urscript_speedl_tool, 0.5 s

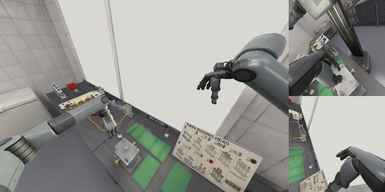R 292 237 381, 0 100 0, 4 0 100, 96, tips 17 -13 122, 29 106 123, 6 107 125, -18 107 121. L -219 553 379, -1 100 -1, -68 0 73, 3, tips 17 -33 123, 25 -61 124, 6 -44 75, -13 -40 67. Base. Camera 835, 0 55 84, 100 0 0

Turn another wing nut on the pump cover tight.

speedl(in_tool([0.001, 0.000, 0.000, 0.00, 0.00, 0.00]), a=5) # right
rq_move(0) # right
set_thumb([0.000, 0.000, 0.000]) # right
set_index([0.000, 0.000, 0.000]) # right
set_middle([0.000, 0.000, 0.000]) # right
set_ring([0.000, 0.000, 0.000]) # right
speedl(in_tool([-0.001, 0.004, 0.079, 0.01, -0.02, -1.20]), a=5) # left
rq_move(239) # left
set_thumb([-0.003, 0.018, 0.007]) # left
set_index([0.002, -0.018, 0.007]) # left
set_middle([0.000, 0.000, 0.000]) # left
set_ring([0.000, 0.000, 0.000]) # left
set_base([0.000, 0.000, 0.000])
